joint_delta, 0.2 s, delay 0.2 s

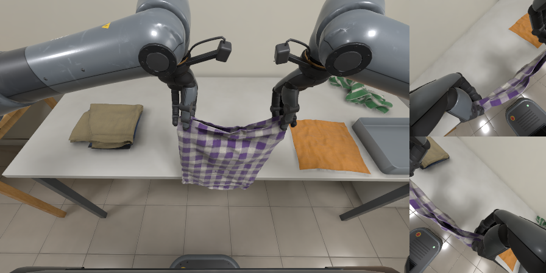R joints 55 82 -32 138 97 -97 64, 412 -186 1150, -46 -3 -88, 88 6 -47, 0, tips 17 40 122, 24 56 124, 6 55 123, -13 51 121. L joints 75 56 -51 130 91 -103 84, 416 41 1152, -47 4 -88, -88 6 47, 0, tips 15 -37 124, 24 -50 125, 6 -51 126, -13 -48 121. Torso joints 717. Base. Head 0 52. Camera 125 0 1465, 62 0 -78, 0 -100 0

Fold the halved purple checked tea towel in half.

R497457452455435509478500t501511496i499493497m500499499r500500500 L495491458457455531461500t503481493i499512495m500507496r499499500 T499 B500500500 E499500
